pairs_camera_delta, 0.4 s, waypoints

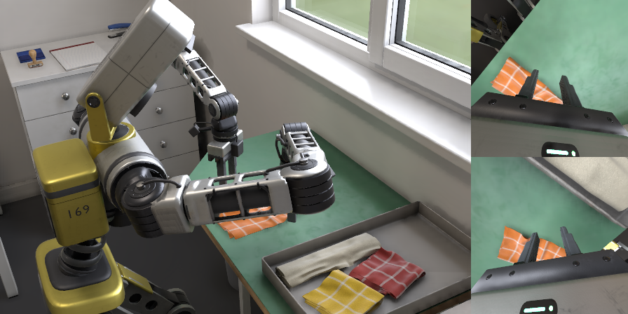R 146 132 1362, 5 86 51, -36 49 -79, 43. L -21 52 1509, 5 87 50, 47 -46 75, 43. Base. Camera 875, -5 -86 -50

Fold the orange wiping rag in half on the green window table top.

R: position x=-3 y=+4 z=-10 rotation rx=+0.3 ry=+11.4 rz=+6.3 grip=+7 | L: position x=+6 y=-11 z=+22 rotation rx=+0.9 ry=+9.2 rz=+5.5 grip=+7
